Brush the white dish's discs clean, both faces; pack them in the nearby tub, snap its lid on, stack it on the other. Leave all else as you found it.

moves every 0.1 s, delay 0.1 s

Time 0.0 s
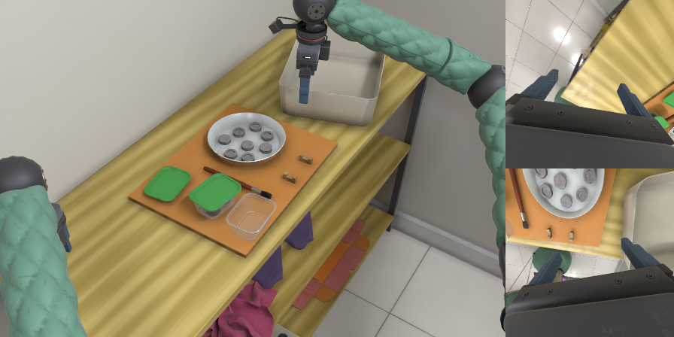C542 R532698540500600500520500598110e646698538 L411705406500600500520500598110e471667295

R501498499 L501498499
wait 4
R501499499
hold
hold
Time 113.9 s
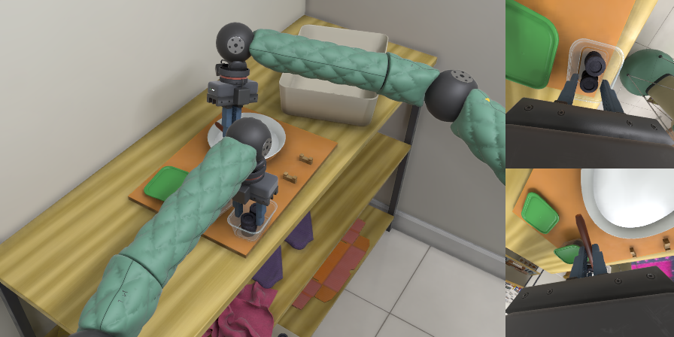C542 R485718512500594466576523561011e608687516 L498731465501600500588500452042e443689352

R496527485513479492500 L501496500
R497531488511483494500e473503486 L502487500
R499534492508487496500 L502478500e502494505
R500530496504493498500 L502474500e502490504
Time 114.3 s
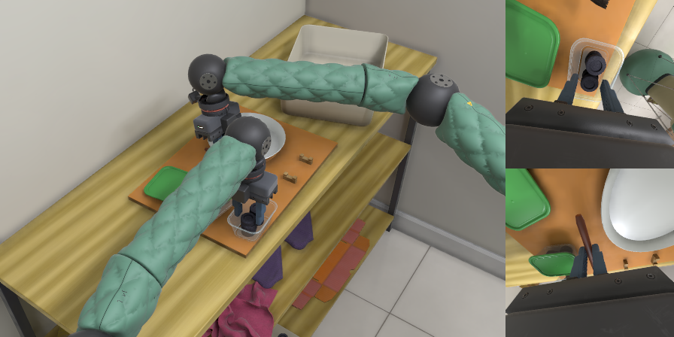C542 R483731506518597485557502582011e600687512 L497728465501600500588499452042e444687352

R501522499 L502476500
R502513500 L501485500
R501503500500500500514
R501499499
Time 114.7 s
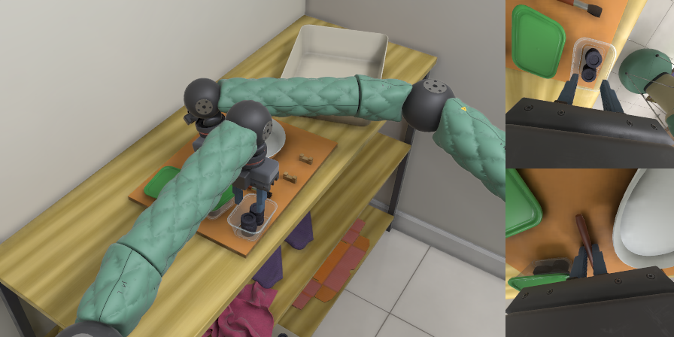C542 R483740506519597487554500584011e599690512 L498721465501600500588500452042e444683352

R501499499
hold
hold
hold
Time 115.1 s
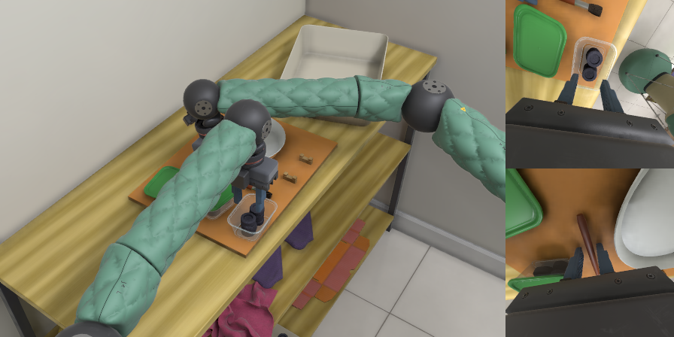C542 R483740506520597488554500584025e599690512 L497721465501600500588500452042e444683352

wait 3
R502499500 L502499500
hold
hold
L502498500
R502499500
L500498501500499500540
L491499507500499500540
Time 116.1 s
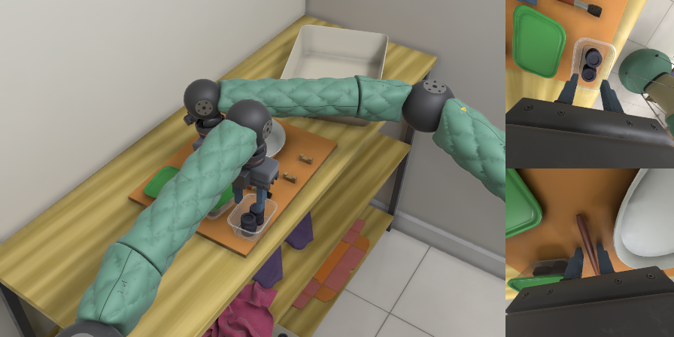C542 R483740506520597487554500584025e600690512 L497721465501600500588499453042e444683352

R502499500 L480500515500500501540
L469501524500500501540
L460501530500499500524e505504518
L456501533500499500500e506503520
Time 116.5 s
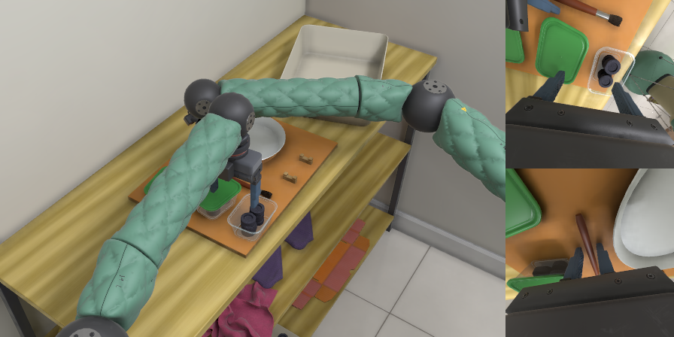C542 R483740506520597487554500584025e600690512 L485722474501600499588499453093e445684356

L455501534500499501500e508502524
L455502533500498501500
L456501533
L455500534501499501500
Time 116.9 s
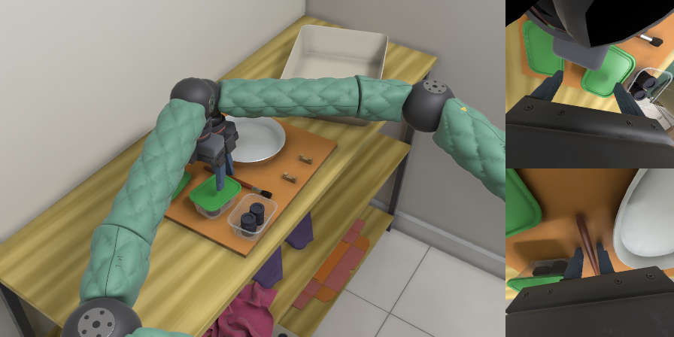C542 R483740506520597487554500584025e600690512 L465723489501600499589499455093e448685365

L458501532e514503533
L466503525501499501500e512503527
L477504517e510504523
L489503509e507506515
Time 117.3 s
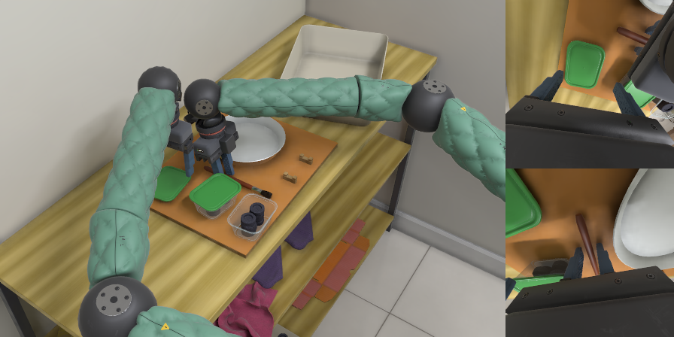C542 R483740506520597487554500584025e600690512 L450725500501600499590499456093e452685374

hold
hold
L502498500500500501500
L501500500
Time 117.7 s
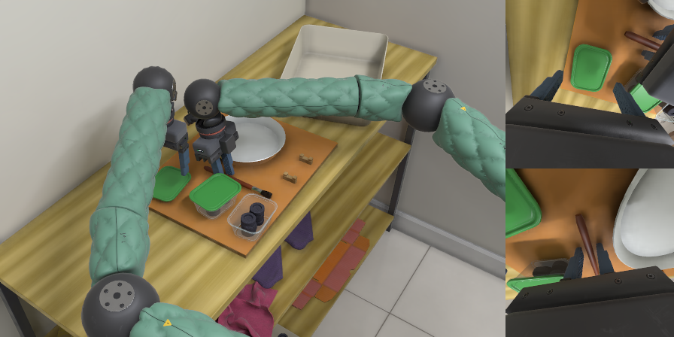C542 R483740506520597488554500584025e600690512 L449726500500600500590500456093e452685374

L500510500
L500522499
L500529499
L501527499500500500497
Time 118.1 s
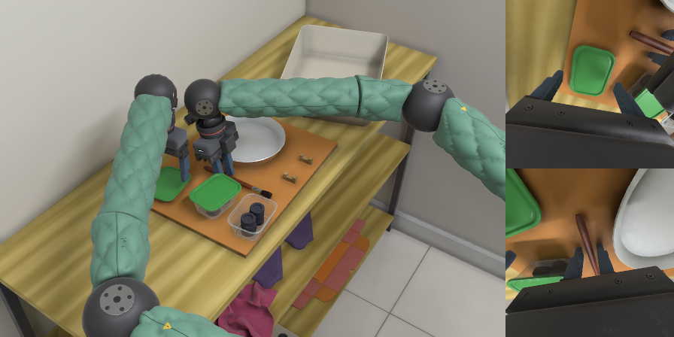C542 R483740506520597488554500584025e600690512 L448734500500600500590500456093e452690374

L501516499
L501506500
L502499500500500501497
hold
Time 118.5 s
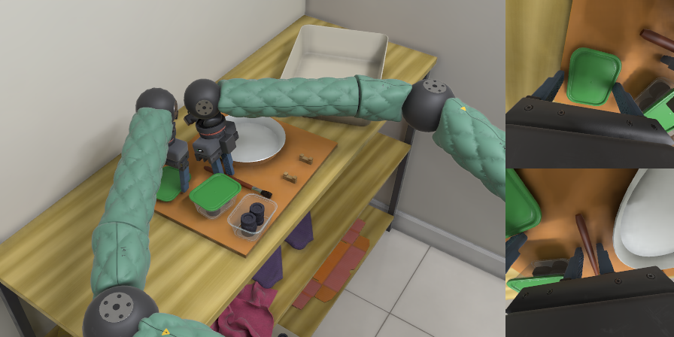C542 R483740506520597487554500584025e600690512 L448739500499600500590500456087e451692374

L501498500500500500497
L501498500e504500507
L501498499500500500497e504501508
hold
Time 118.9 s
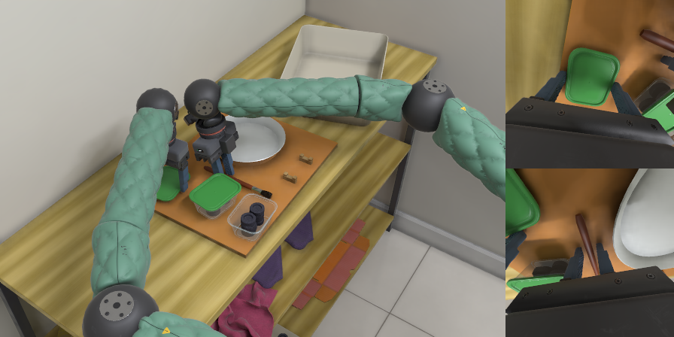C542 R483740506520597488554500584025e600690512 L448739500499600500590500456082e452691373

L501499500500500500497
hold
hold
L502497499
L502488499
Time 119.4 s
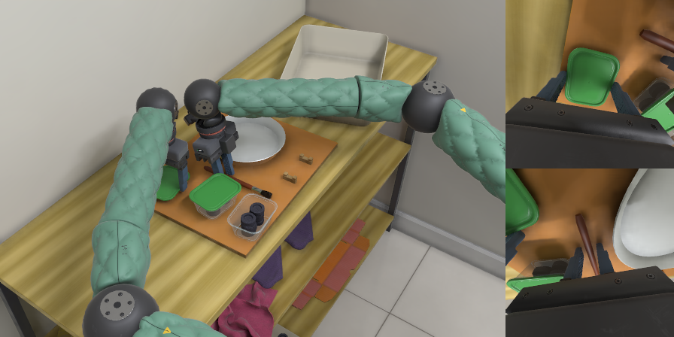C542 R483740506520597487554500584025e600691512 L448739500499600500590500456082e452691373

L502476499
L503462499
L507455497e505484507
L521466488500501500500e500489497
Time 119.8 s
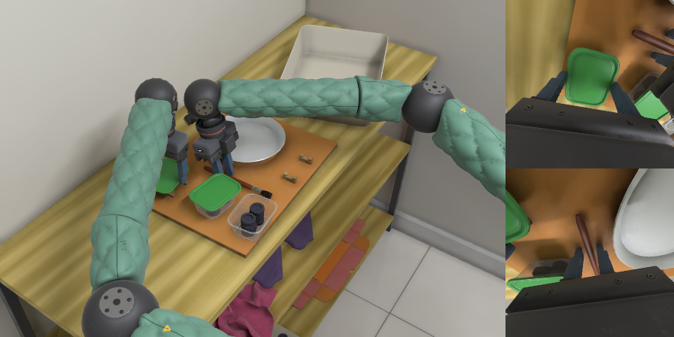C542 R483740506520597487554500584025e600690512 L449727500499600500590500456082e452685373

L535482478e495496489
L542496473e493505484
L546499473500501500508e494506488
L547501472e494507487
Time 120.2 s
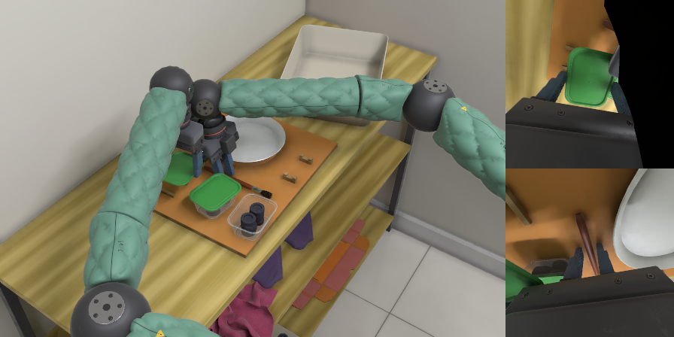C542 R483740506520597488554500584025e600690512 L463721491499600500589501455082e449683365

L547501472499502499508e495505488
L546502471
L545502472
L546502472500501500500
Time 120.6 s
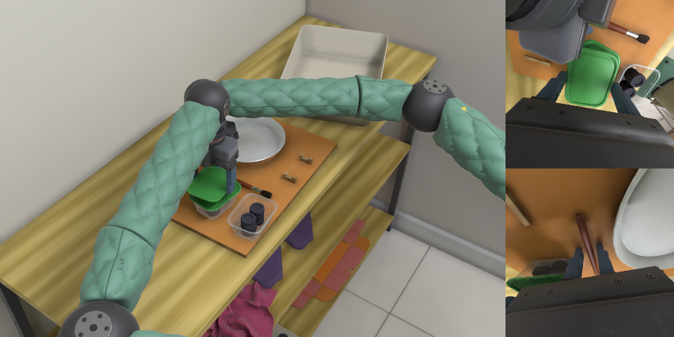C542 R483740506520597487554500584025e600690512 L481722479499600500589501454082e446684358

L543501474e498503495
L535501478
L524500485
L514500492
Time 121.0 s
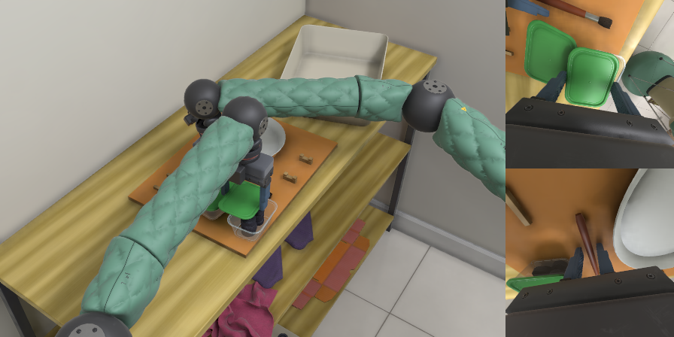C542 R483740506520597487554500584025e600690512 L497723469499600500588501453082e445684355

L506499498
hold
hold
L501502499502501498500
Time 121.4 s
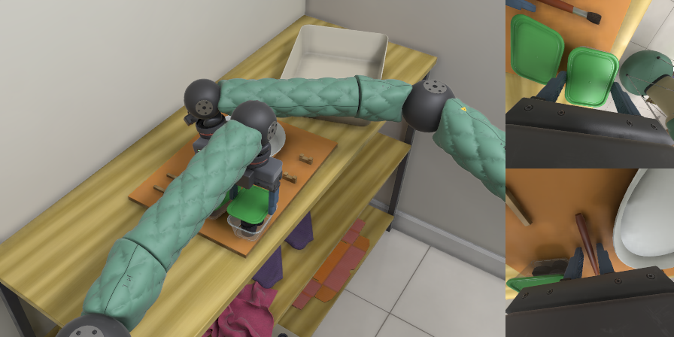C542 R483740506520597487554500584025e600690512 L499723468499600500588501453082e445684355

L501506499504502497500
L501511499504502497500
R501499500 L501512500503501498500
L501509500
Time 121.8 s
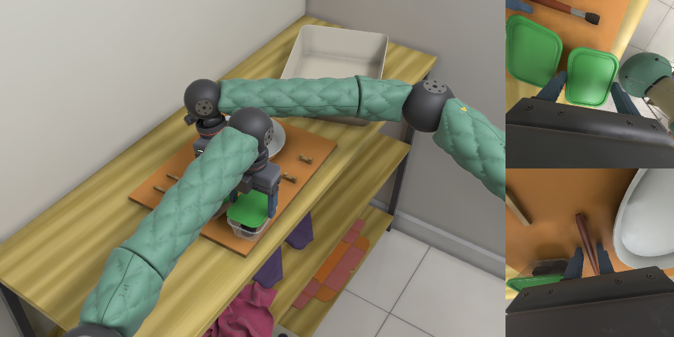C542 R483740506520597487554500584025e600690512 L499727467503600505587500451082e444689352

L501503500501500500510
L502500500500500500506
hold
hold
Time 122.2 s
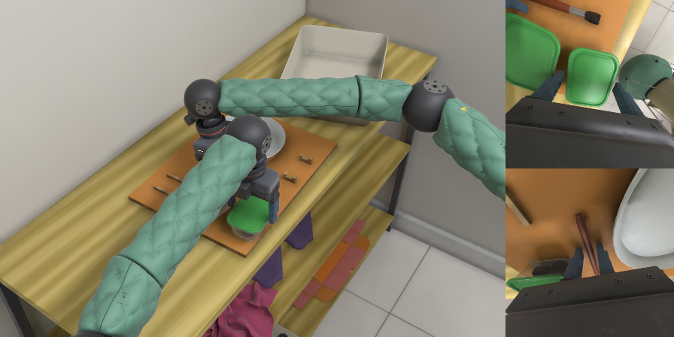C542 R483740506520597487554500584025e600690512 L499729467504600505587500451089e444690352

L501497500
L501493500
L502489500500500501497
L502491500497500502500
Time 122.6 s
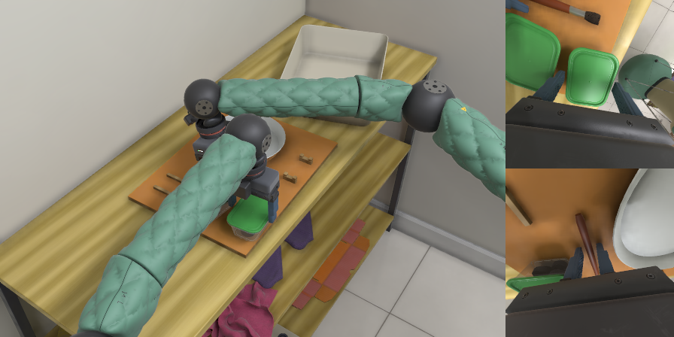C542 R483740506520597487554500584025e600690512 L499728467504600505587500451085e444689352

L501495500494499503497
hold
L501498500498499501497
hold
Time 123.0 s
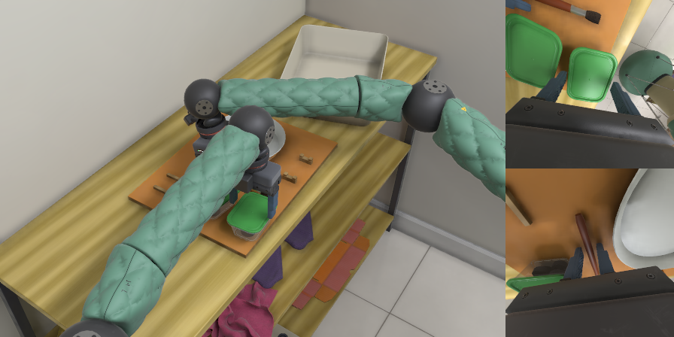C542 R483740506520597487554500584025e600690512 L499726468501600500588499452079e445687355

L501498500500500501497
hold
L502498500500500500497
hold
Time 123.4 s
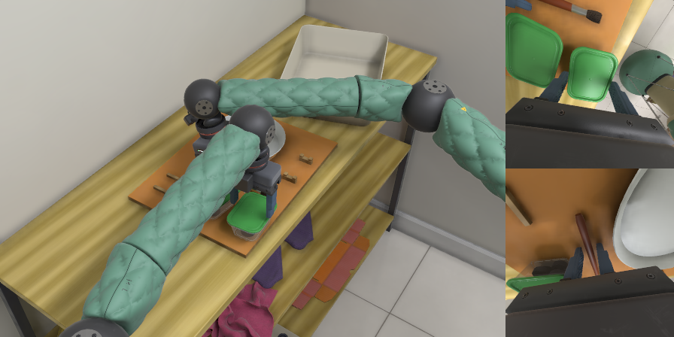C542 R483740506520597487554500584025e600690512 L499726468500600500588500452073e445686355

L501499500500500500497
hold
L502499499500500500492
L502501499
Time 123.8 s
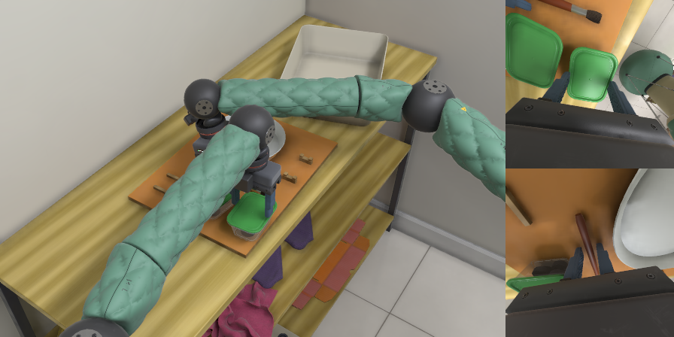C542 R483740506520597487554500584025e600690512 L499726468500600500588500452063e445687355

L502505499e500505502
L502508499501499500500e500504501
L502508500e500507502
L501509500
